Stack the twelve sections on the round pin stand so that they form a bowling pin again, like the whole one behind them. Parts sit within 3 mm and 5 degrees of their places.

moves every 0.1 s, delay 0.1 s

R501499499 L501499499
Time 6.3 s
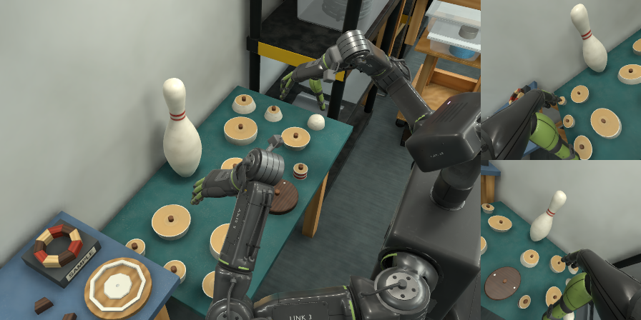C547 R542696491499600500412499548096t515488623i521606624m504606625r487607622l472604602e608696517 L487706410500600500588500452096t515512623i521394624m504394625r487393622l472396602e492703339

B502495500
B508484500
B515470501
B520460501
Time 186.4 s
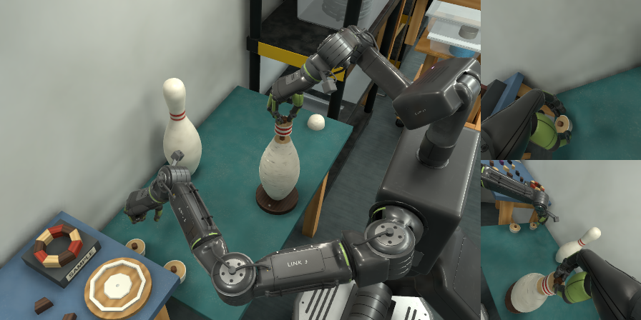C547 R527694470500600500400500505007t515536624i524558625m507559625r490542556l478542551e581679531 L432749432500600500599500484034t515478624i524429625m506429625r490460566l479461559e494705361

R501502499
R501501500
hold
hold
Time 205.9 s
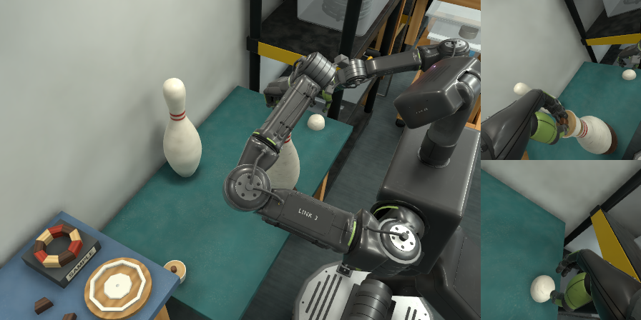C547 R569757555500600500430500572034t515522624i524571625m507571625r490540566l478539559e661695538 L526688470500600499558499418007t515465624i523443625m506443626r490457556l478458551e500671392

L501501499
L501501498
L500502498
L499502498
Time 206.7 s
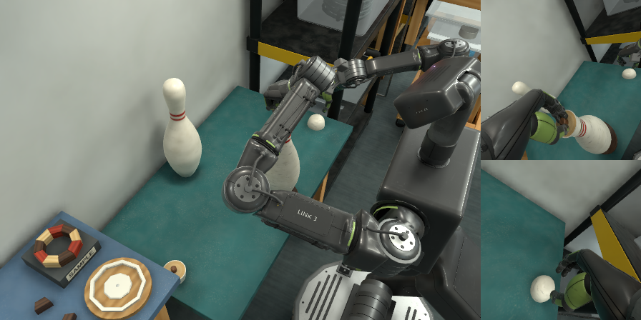C547 R569757555500600500430500572034t515522624i524571625m507571625r490540566l478539559e661695538 L526691470500600499558499418007t515465624i523443625m506443626r490457556l478458551e499672391

L500502498
L500502498
L501501499
L501501499
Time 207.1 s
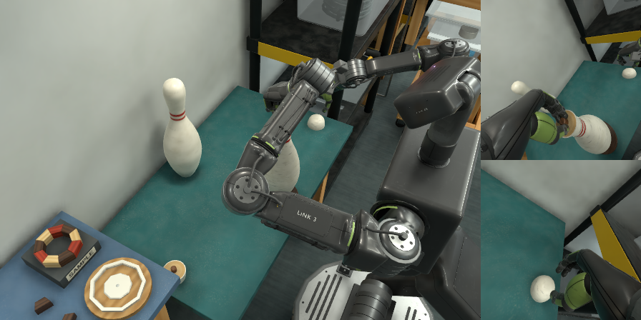C547 R569757555500600500430500572034t515522624i524571625m507571625r490540566l478539559e661695538 L526692469500600499558499419007t515465624i523443625m506443626r490457556l478458551e499673391

L501501499
L500501499
L500501499
hold
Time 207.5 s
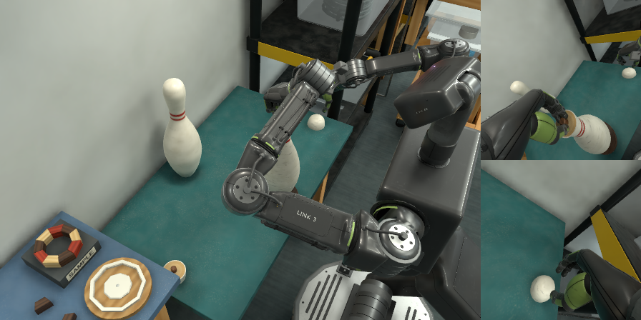C547 R569757555500600500430500572034t515522624i524571625m507571625r490540566l478539559e661695538 L526693470500600499558500418007t515465624i523443625m506443626r490457556l478458551e499674391

L500499499
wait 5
Lt500488496m500506497
Lt500494499i499503499m500503499
Lt500501500i500499500m500499500
Lt500502500i500497500m500497500
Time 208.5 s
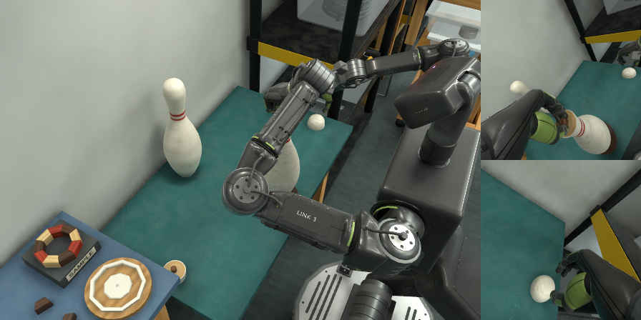C547 R569757555500600500430500572034t515522624i524571625m507571625r490540566l478539559e661695538 L526693470500600499558499418008t515465625i523443625m506443626r490457556l478458551e499674391

Lt500504500i500496500m500495500
Lt500511500i500488500m500488500r500501502l500501502
Lt500514499i500488500m500488499r500501504l500501503
Lt501513499i500491500m500492500r500503505l501502506
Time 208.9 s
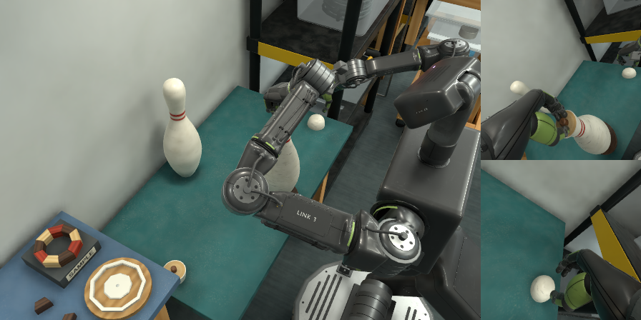C547 R569757555500600500430500572034t515522624i524571625m507571625r490540566l478539559e661695538 L526693470500600499558499418018t515470625i523438625m506437626r490458556l478458551e499674391

Lt501505499r500501506l500501504
Lt500499500l500500503
Lr500499503l500500502
Lt500497501r500500502
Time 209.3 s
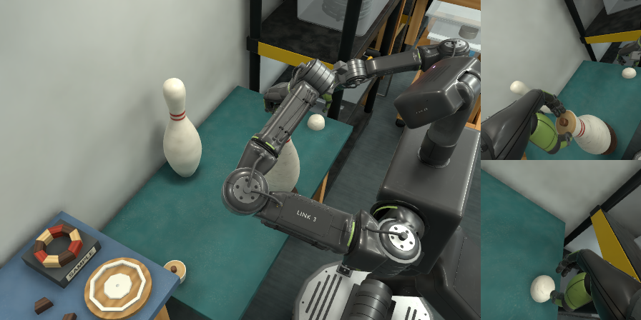C547 R569757555500600500430500572034t515522624i524571625m507571625r490540566l478539559e661695538 L526693470500600499558499418037t515480624i523429625m506429626r490460563l478460557e499674391

L500497498r500500502
L500494498t500499500m501500499l500500501
L499490497m501500500
L496487495
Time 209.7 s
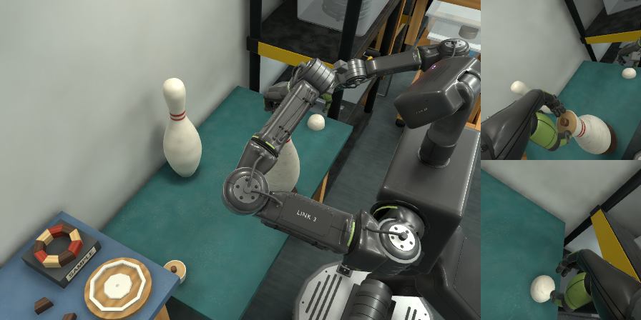C547 R569757555500600500430500572034t515522624i524571625m507571625r490540566l478539559e661695538 L526691470500600499558499419034t515478625i523429625m506429625r490460565l478460558e499673391

L491485491l501501501e500491490
L484488485e499488478
L479493479500499500500
L474496475500495500500
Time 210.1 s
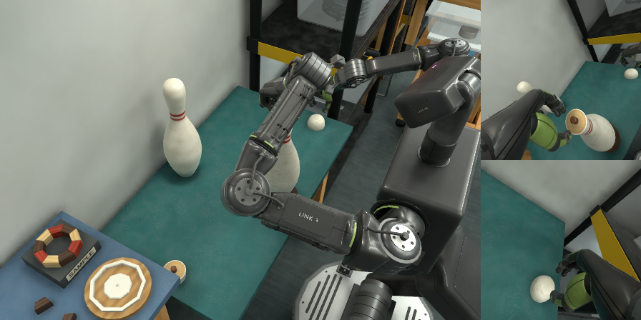C547 R569757555500600500430500572034t515522624i524571625m507571625r490540566l478539559e661695538 L522686466500600499558499419034t515478624i523429625m507429626r490459566l479461559e499669386

L470498472500491500500
L469503471500490500500
L469510471500489500500
L471519474500488500500e498512472
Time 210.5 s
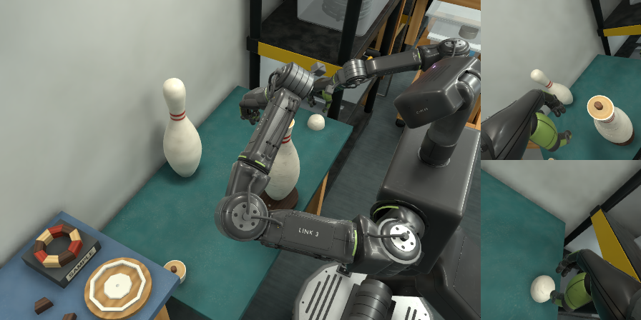C547 R569757555500600500430500572034t515522624i524571625m507571625r490540566l478539559e661695538 L509686455500600500567500425034t515478624i523429625m507429626r490460566l479461559e496672374

L474527478500488500500
L476531481500488501500
L475533482500488501500
L476535482500488500500
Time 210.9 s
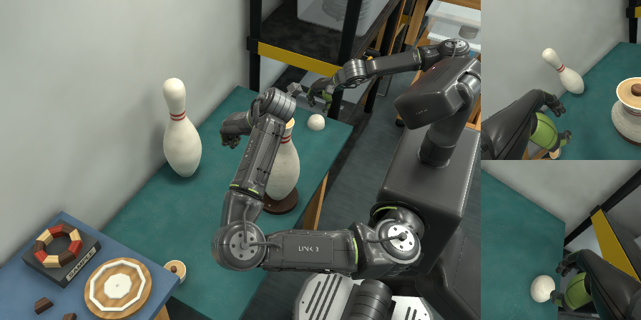C547 R569757555500600500430500572034t515522624i524571625m507571625r490540566l478539559e661695538 L497697445500600500579500439034t515478624i523429625m507429626r490460566l479461559e495679362

L477536481500488500500
L477535480500488500500
L476534480500488500500
L477533480500488500500e504513482
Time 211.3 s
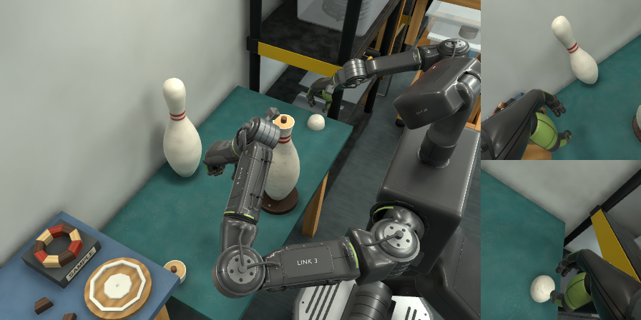C547 R569757555500600500430500572034t515522624i524571625m507571625r490540566l478539559e661695538 L486713437500600500589499455034t515478624i523429625m507429626r490459566l479461559e495688354

L478533479500488501500
L478532479500488501500
L477532478500488500500
L477531479500488500500
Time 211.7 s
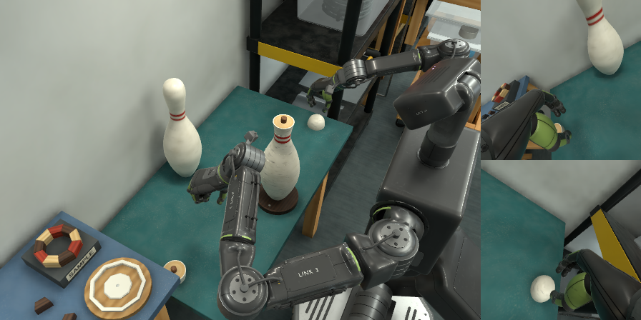C547 R569757555500600500430500572034t515522624i524571625m507571625r490540566l478539559e661695538 L475728429500600500596500472034t515478624i523429625m507429626r490460566l479461559e497695346

L478531481500489500500
L478531482500489501500
L478531481500489501500
L480529482500491500500
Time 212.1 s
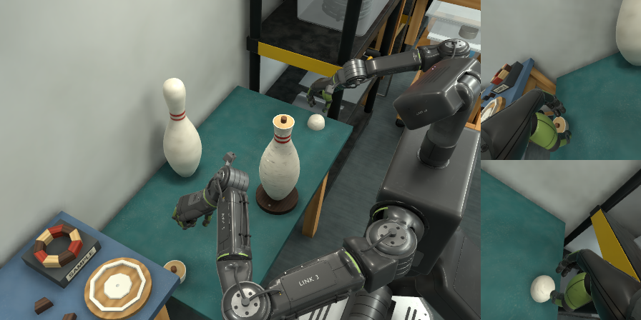C547 R569757555500600500430500572034t515522624i524571625m507571625r490540566l478539559e661695538 L465743420500600499599500489034t515478624i523429625m507429626r490459566l479461559e499701341

L483527482500494500500
L486524481500497501500
L488521481
L489517483
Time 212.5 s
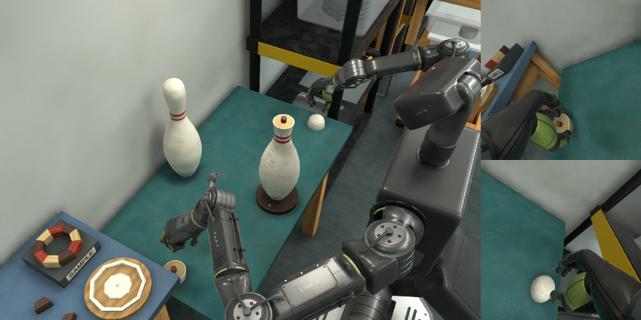C547 R569757555500600500430500572034t515522624i524571625m507571625r490540566l478539559e661695538 L457755413500600499600500499034t515478624i523429625m507429626r490459566l479461559e501706337

L489512485
L490508486
L493506487
L495504489
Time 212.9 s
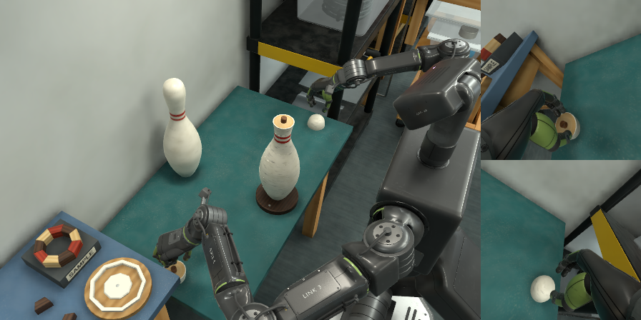C547 R569757555500600500430500572034t515522624i524571625m507571625r490540566l478539559e661695538 L452762406500600499600500499034t515478624i523429625m507429626r490459566l479461559e503707333

L496503492
L497501495
L499501497
hold
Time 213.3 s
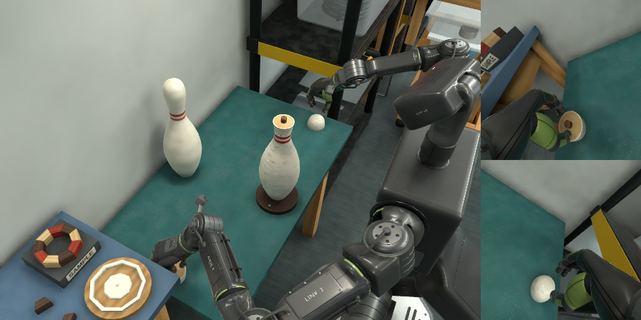C547 R569757555500600500430500572034t515522624i524571625m507571625r490540566l478539559e661695538 L450763402500600499600500499034t515478624i523429625m507429626r490460566l479461559e505708331

hold
Lt500499500i500501500m499502500
L501501500t500498500m499502499
L501503500t500493499i500503500m500504499r500500499l500500499
L502504500t500499500i500501500m500501500r499500500l500499500
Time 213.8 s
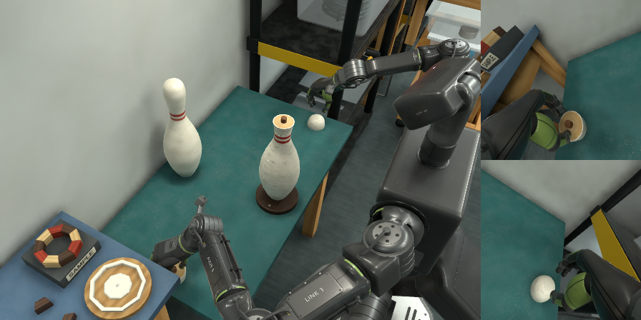C547 R569757555500600500430500572034t515522624i524571625m507571625r490540566l478539559e661695538 L450764402500600499600500499033t515477624i523429625m506430625r490460566l479461559e505708331

L502505499t500495499i500503499m500503499r500500499l500500499
L501505499t500500501i500501500m500501500r500500501l500500501
L500505500t500495499i500503499m500503499r500500499l500500499
L500504500t500501500i500499500m500500501r500500501l500500501
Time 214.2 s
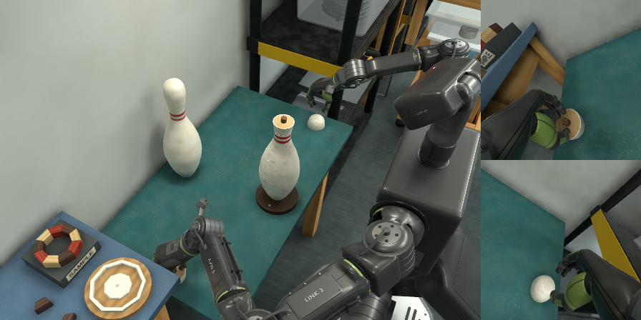C547 R569757555500600500430500572034t515522624i524571625m507571625r490540566l478539559e661695538 L450766402500600499600500499025t515472624i523432625m506433624r490460565l479461559e505709331

L500503499i500500501
Lt500503501
hold
hold
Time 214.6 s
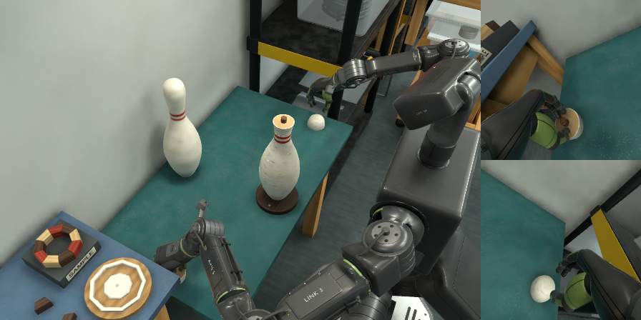C547 R569757555500600500430500572034t515522624i524571625m507571625r490540566l478539559e661695538 L450768402500600499600500499026t515474624i523432626m506433625r490460566l479461560e505709331

hold
L501499500t500494500i500507500m500505500
L501500501
Li500507500m500505500
Lt500495500i500507500m500505500
Lt500496500i500507500m500505500
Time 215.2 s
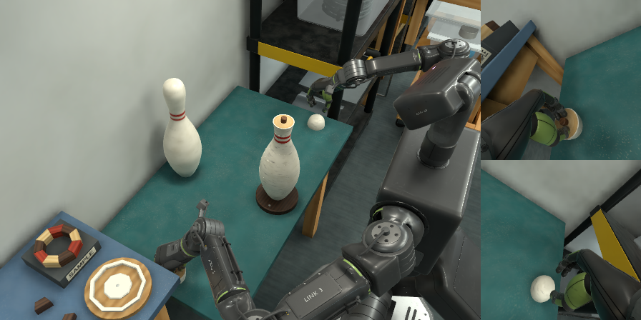C547 R569757555500600500430500572034t515522624i524571625m507571625r490540566l478539559e661695538 L450768403500600499600500499016t515469624i523439626m506438625r490460566l479461560e505709331

Lt500496500i500508499m500506500
Lt500499500i500504499m500501500
Lt500493498i499504498m500502498r500500499l500500499
Lt501488496i499505498m500504497r500500497l501500497
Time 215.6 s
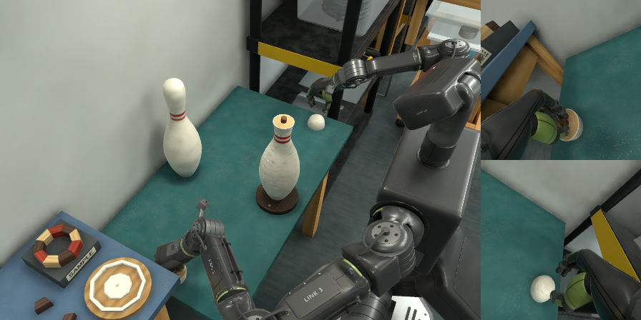C547 R569757555500600500430500572034t515522624i524571625m507571625r490540566l478539559e661695538 L450768403500600499600500499010t515467625i524444626m506441626r490460566l479461560e505709331

Lt502485495i498507497m500506497
Lr500500497
Li498508497r500500497l501500497
hold
Lr500500497
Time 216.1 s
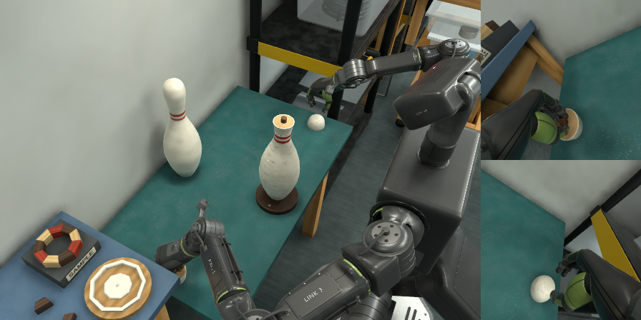C547 R569757555500600500430500572034t515522624i524571625m507571625r490540566l478539559e661695538 L451768402500600499600500499008t515465624i524444626m506442625r490460562l479461556e505709331

Lr500500497l500500498
hold
Rt500494500i500506500m500506500 Lr500499497l500499498
Rt500482500i500518500m500518500 L500498500
Rt500478500i500522500m500522500 L500497500
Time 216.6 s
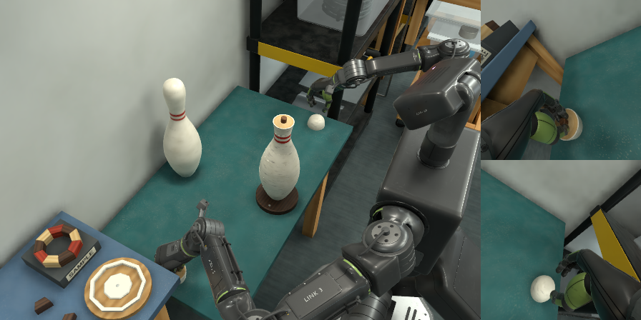C547 R569757555500600500430500572036t515521624i524572625m507572625r490540566l478539559e661695538 L451768402500600499600500499008t515465624i524444626m507442625r491460558l479461553e505709331

L501496500r499499499l500499499
L502494501
R500500499 L502491503
L503490506r500499499l500499499
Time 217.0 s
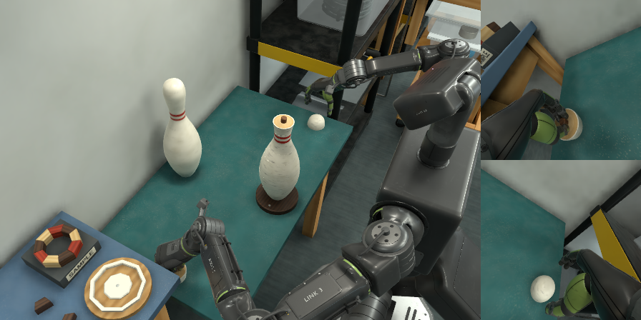C547 R569757555500600500430500572078t515500625i524594625m507594625r490540566l478539559e661695538 L451767403500600499600500499008t515465624i524444626m507442625r490459557l479459552e505709331

R500501500 L506489509
R500501500 L508488511
R501501500 L509488513
R501501499 L511489516500501499500e494495510
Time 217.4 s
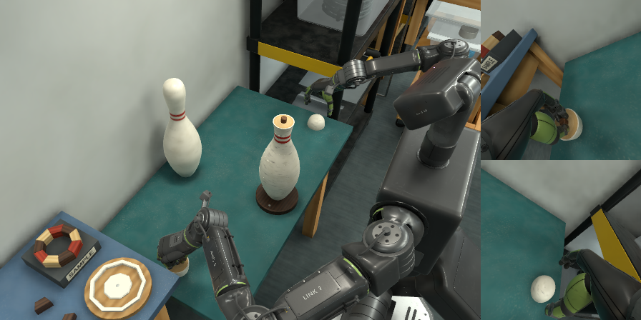C547 R569758555500600501430500572080t515499624i524594625m507594625r490540566l478539559e661696538 L453762406500600499600500499008t515465624i524444626m507442625r490458556l478458551e504708333

R501502499 L513486518500504499500
R500503498 L513482518500506500500
R500503498 L514478516500507500500
R500502499 L515474513500507500500
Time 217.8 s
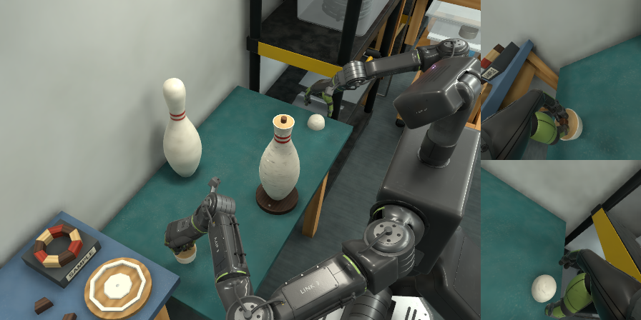C547 R569759555500600500430500572080t515499624i524594625m507594625r490540566l478539559e661695538 L459756414500600499600500494008t515465624i524444626m507442625r490458556l478458551e501706337

R500502499 L516472512500507500500
R500502499 L516470513500507500500
R500502500 L515470513500508500500
R500503500 L514470512500508499500
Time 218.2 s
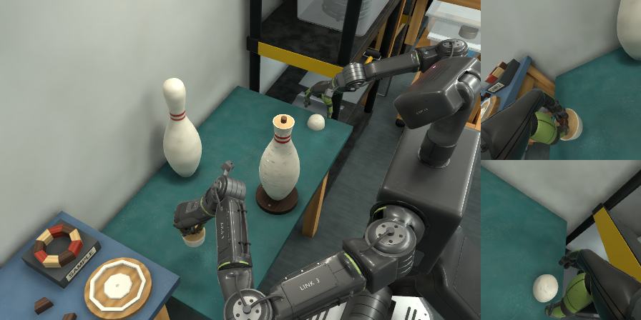C547 R568761555500600500430500572080t515499624i524594625m507594625r490540566l478539559e660696538 L465744420500600499599500483008t515465624i524444626m507442625r490458556l478458551e500703340

R500503499 L514470511500507499500e496486507
R501503499 L515470511500507500500
R501503499 L517470512500508500500
R501502499 L517469512500508500500
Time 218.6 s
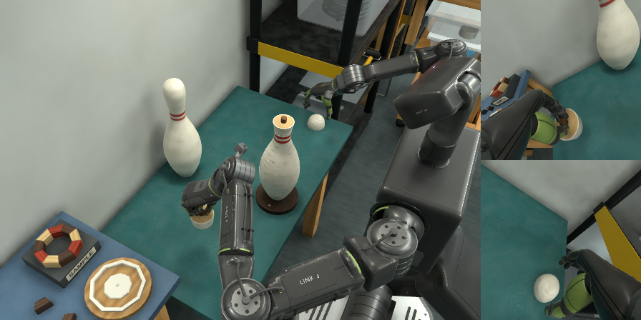C547 R568762555500600500430500572080t515499624i524594625m507594625r490540566l478539559e660696539 L472732426500600499596500472008t515465624i524444626m507442625r490458556l478458551e498697343

R500502499 L516470511501508500500
R500503499 L515471510500508500500
R500503499 L515471511500507500500
R501502500 L515471511500507499500
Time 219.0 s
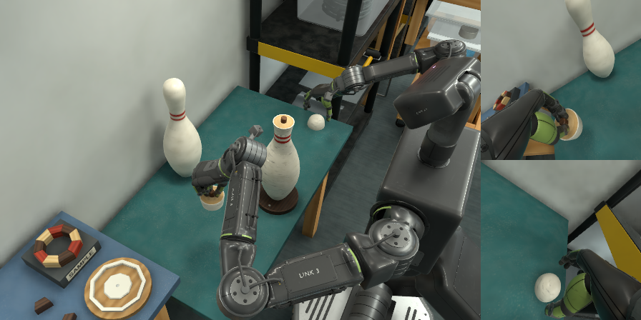C547 R568764555500600500430500572080t515499624i524594625m507594625r490540566l478539559e659696539 L479719431500600499592500460008t515465624i524444626m507442625r490458556l478458551e497692347

R501501500 L515471512500508499500e498483512
R501501499 L515471512500508500500
R500502499 L516471510500507500500
R500502499 L516471510501507500500t503486496r500499500
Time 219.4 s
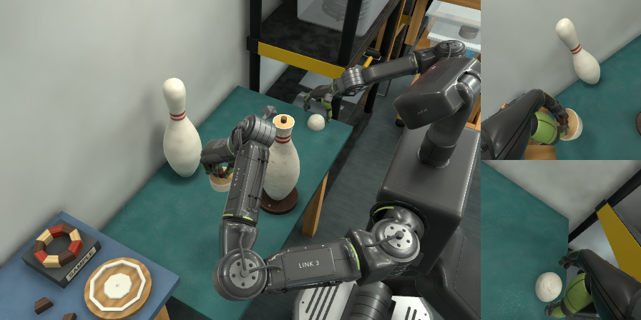C547 R569765555500600500430500572080t515499624i524594625m507594625r490540566l478539559e659697539 L486706437500600499586499450008t515465624i524444626m507442625r490458556l478458551e496685353

R500502499 L515471510501508500500
R500502499 L515470509500508500500
R500502498 L515471509500507500500
R500502498 L515471510500507500500
